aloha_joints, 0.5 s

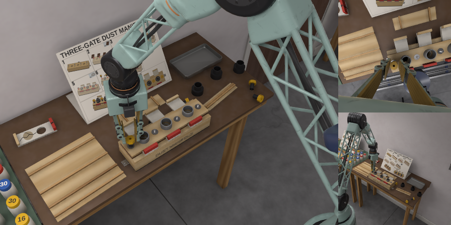R joints -19 34 110 0 35 42, 710 230 137, 1 0 -100, -39 -92 -1, 33. Torso joints 153. Camera 69 572 1117, 50 -40 -77, -61 -79 1
[-0.325, 0.601, 1.919, 0.003, 0.615, 0.726, 0.19, 0.153]

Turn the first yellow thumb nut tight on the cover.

[-0.353, 0.586, 1.956, -0.001, 0.596, 0.760, 0.19, 0.153]
